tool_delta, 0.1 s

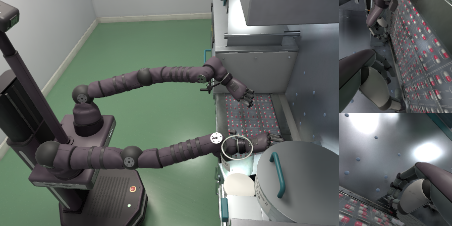R 384 824 601, 89 45 -10, 44 -89 -10, 1, tips 15 34 139, 24 49 140, 6 50 140, -9 36 57, -22 35 52. L 318 810 880, 72 67 16, -22 1 98, 15, tips 15 -20 121, 16 -65 123, 7 -35 80, -9 -32 71, -22 -32 63. Camera 1822, -6 70 71, 100 9 0

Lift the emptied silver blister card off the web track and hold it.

R505494499501501500499t501512496i498493497m499494497r500500500l500500500 L500500500t500500500i500500499m500500500r500500499l500500500
